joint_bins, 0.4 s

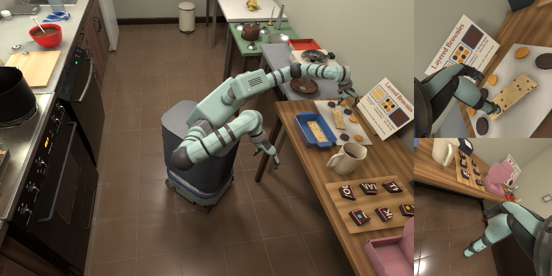R joints 157 96 -86 117 -116 112 -163, 499 -255 1041, 0 0 -100, 100 0 0, 81, tips 13 -10 103, 18 89 104, 3 90 105. L joints 114 84 -57 81 108 -113 84, 670 404 980, 0 0 -100, -89 -45 0, 69, tips 13 1 105, 18 -80 105, 4 -80 105. Torso joints 52. Base. Camera 636 -908 1858, -36 55 -75, 81 59 4

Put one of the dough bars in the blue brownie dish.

128 128 128 128 128 128 128 255 128 128 128 128 128 128 128 128 128 107 133 127 146 115 151 132 217 128 128 128 128 128 128 128 128 128 128 128 128 128
